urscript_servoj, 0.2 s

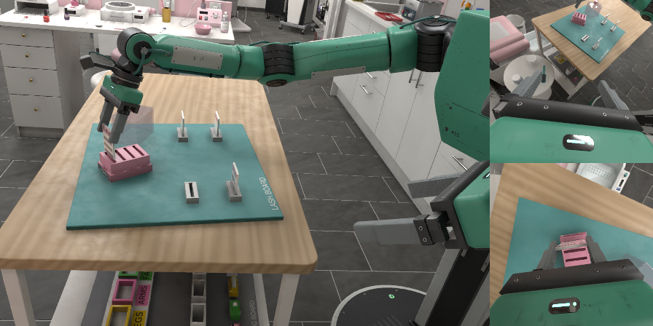R joints 70 34 -44 47 -123 80 -8, 840 -454 124, 37 7 -93, 17 -98 0, 55. L joints 59 39 -27 94 -83 86 -30, 657 200 313, 20 -78 -59, -96 -28 5, 110. Torso joints 639. Camera 1009 443 573, -45 -74 -50, -88 47 10
servoj([1.2254, 0.5984, -0.7731, 0.8136, -2.1395, 1.3908, -0.1412]) # right
rq_move(128) # right
servoj([1.0289, 0.6862, -0.4783, 1.6326, -1.4491, 1.5042, -0.5257]) # left
rq_move(0) # left
set_torso([0.639])

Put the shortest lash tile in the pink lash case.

servoj([1.2178, 0.5995, -0.7736, 0.8136, -2.1383, 1.3825, -0.1425]) # right
rq_move(150) # right
